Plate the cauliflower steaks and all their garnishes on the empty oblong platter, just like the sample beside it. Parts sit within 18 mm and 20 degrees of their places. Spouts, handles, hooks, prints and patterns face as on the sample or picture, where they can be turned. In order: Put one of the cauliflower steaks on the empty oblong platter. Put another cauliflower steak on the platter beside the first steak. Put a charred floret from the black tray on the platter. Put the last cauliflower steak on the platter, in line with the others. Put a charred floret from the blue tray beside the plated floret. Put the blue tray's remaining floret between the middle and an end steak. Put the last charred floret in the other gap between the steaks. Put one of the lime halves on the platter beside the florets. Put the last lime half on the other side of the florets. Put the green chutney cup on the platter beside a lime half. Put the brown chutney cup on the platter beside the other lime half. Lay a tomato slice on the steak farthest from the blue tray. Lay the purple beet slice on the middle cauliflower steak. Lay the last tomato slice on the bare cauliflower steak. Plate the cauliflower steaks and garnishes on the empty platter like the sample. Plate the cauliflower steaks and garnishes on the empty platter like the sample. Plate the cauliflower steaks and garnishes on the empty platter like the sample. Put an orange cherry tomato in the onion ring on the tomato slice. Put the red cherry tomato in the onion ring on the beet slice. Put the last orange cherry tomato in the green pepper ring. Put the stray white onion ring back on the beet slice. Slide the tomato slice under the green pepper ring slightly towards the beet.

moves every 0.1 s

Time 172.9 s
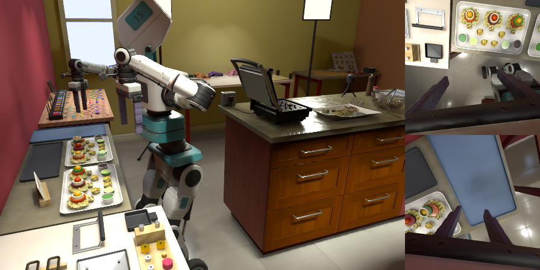C520 R322630696500600500519500598060e364584755 L433601532500600500442500582128e499567520

hold
R500501499
R501510492500498500500
R502520483500496500500
R504527473500496500500
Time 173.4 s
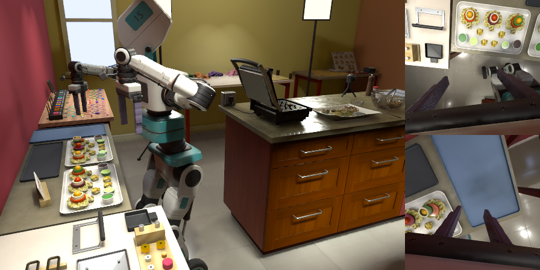C520 R322635693500600500516500599060e362584754 L433601532500600500442500582128e499567520

R505530465500496500500
R506526459499496500500
R506519455499495500500e472498475 Le499500500
R507510452500495500500
